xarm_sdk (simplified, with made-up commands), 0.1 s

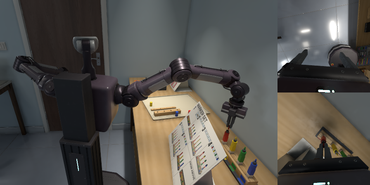R 98 -772 169, 0 0 -100, -52 -85 0, 5. L 404 380 3, 0 0 -100, 0 -100 0, 110. Base. Camera -757 -399 706, 90 14 -41, 17 -99 2
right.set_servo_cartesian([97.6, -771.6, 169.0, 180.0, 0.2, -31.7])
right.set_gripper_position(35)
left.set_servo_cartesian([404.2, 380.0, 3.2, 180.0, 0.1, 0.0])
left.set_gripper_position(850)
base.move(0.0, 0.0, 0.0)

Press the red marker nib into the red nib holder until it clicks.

right.set_servo_cartesian([96.9, -771.6, 166.9, 180.0, 0.2, -31.7])
right.set_gripper_position(0)
left.set_servo_cartesian([404.2, 379.9, 3.1, 180.0, 0.1, 0.0])
